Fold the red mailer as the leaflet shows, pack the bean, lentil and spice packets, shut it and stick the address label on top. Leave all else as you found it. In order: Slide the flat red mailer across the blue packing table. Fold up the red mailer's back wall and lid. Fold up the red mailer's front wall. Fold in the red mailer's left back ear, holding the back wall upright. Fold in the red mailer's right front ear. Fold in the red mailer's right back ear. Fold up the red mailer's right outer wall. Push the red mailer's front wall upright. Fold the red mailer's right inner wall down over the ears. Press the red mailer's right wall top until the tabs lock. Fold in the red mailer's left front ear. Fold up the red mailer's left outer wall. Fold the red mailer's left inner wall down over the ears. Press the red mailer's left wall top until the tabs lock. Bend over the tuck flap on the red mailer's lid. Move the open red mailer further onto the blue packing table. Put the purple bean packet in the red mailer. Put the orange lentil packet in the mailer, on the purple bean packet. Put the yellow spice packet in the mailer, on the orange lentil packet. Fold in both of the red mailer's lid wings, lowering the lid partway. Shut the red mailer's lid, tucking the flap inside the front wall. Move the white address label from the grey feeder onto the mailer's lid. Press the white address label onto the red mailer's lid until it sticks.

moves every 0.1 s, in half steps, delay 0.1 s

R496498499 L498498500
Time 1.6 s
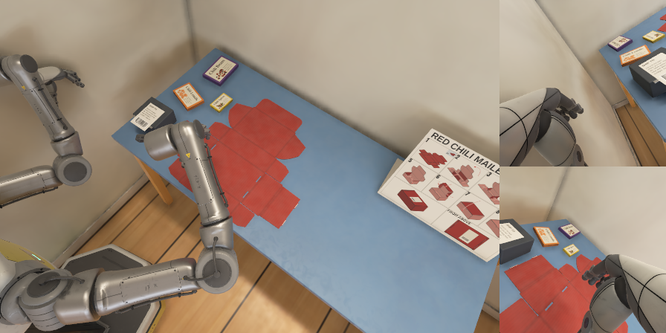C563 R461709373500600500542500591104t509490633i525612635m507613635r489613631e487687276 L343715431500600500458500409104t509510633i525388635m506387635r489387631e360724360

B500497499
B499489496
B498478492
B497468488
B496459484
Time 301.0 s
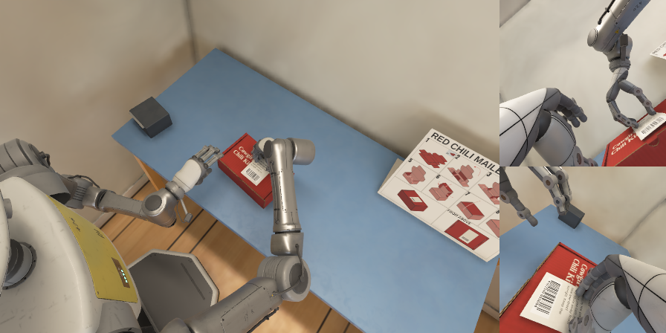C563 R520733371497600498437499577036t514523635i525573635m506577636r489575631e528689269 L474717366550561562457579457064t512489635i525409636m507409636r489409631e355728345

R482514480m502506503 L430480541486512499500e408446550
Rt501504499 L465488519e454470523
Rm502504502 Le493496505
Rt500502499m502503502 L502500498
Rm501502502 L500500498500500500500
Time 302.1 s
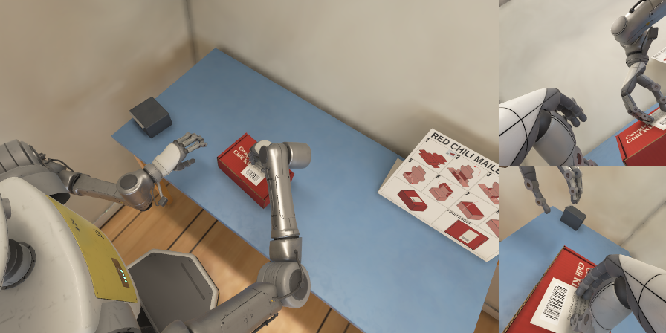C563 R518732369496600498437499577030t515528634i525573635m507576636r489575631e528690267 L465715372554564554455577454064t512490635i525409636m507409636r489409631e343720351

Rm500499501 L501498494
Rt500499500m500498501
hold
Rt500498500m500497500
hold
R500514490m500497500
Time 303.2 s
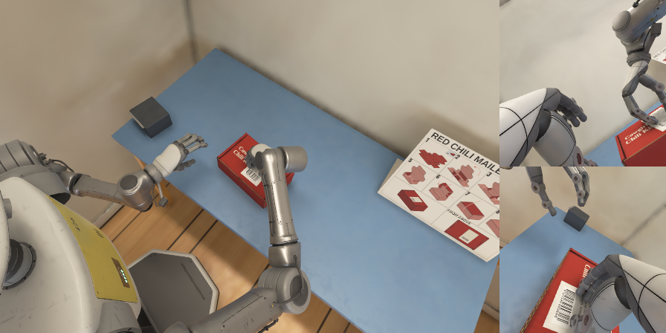C563 R514733365497600498437500577028t515527634i525573635m506570634r489575631e528693262 L465715371554564554455577454064t512490635i525409636m507409636r489409631e343721351

R477508473m501504502
R486510481
Rm500505502
R497512493m500506503
Rt500500501
Rm501507503
R497512495
Rm501508503
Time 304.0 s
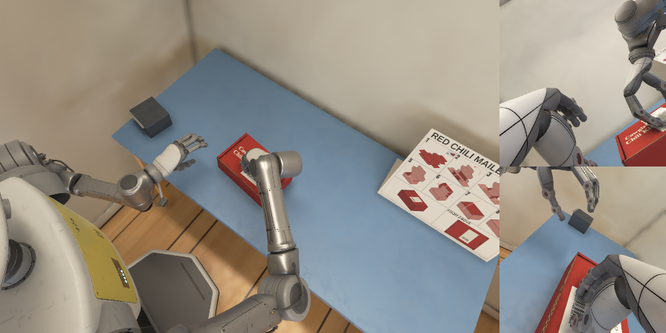C563 R511733361497600497436500577028t515528635i525573635m507571635r489575631e528694260 L465715371554564554455577454064t512490635i525409636m507409636r489409631e343721351

hold
R497508495t500499500m500509503
R497476495t499495500i500504500m500513503r500503500
R500440492t498490499i500508500m500518502r500507500
R516432471500508498500t498490499i500510500m500512499r500510500
R537452440500518498500t498490499i500511500m500506498r500511500
R548468424502522498500t499491500i500510500m500504499r500511500
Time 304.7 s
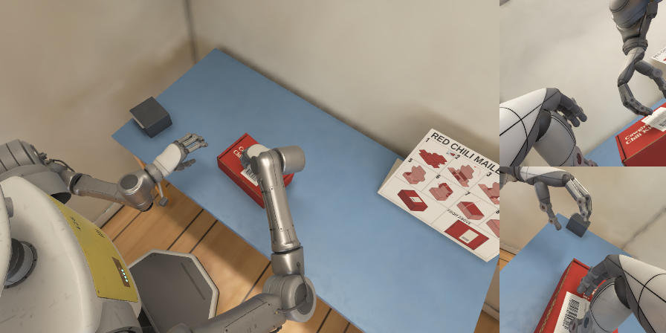C563 R513723358497600497439501579051t513518634i525582635m507589636r489583631e533692254 L465715372554564554455576454064t512490635i525409636m507409636r489409631e343721351

R551470423502522498500i500507500m500502499r500507500
R550472425500520498500
R550472427500520498500
R548470428500522498500
R545472430500522498500
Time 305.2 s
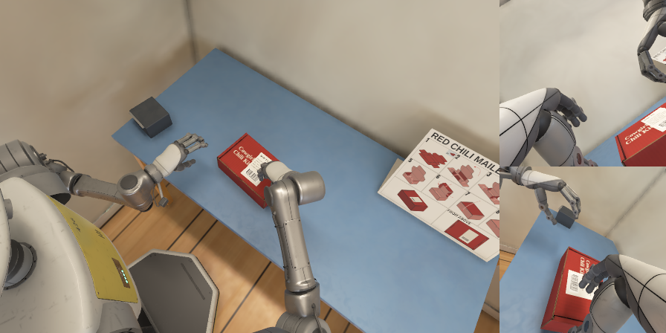C563 R528715338499600500457500590064t512511634i525591635m507591635r488591631e538691232 L465715371554564554455576454064t512490635i525409636m507409636r489409631e343721351

R530482453500514498500
hold
hold
R498500502
hold
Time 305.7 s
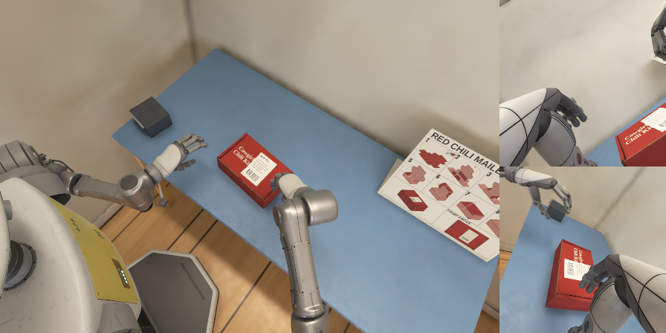C563 R533712330500600500465500594064t512511634i525591635m507591635r488591631e539690226 L465715371554564554455576454064t512490635i525409636m507409636r489409631e343721351

hold
hold
hold
hold
hold
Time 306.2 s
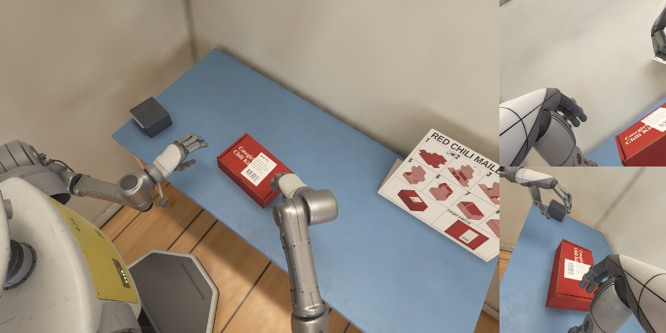C563 R533712330500600500465500593064t512511634i525591635m507591635r488591631e539690226 L465715371554564554455576454064t512490635i525409636m507409636r489409631e343721351

hold
hold
hold
hold
hold
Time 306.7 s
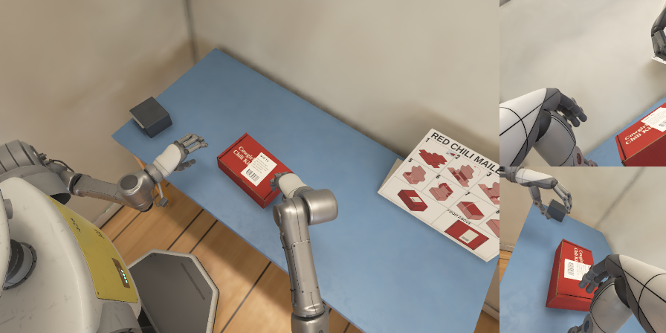C563 R533712330500600500464500593064t512511634i525591635m507591635r488591631e539690226 L465715371554564554455576454064t512490635i525409636m507409636r489409631e343721351

done
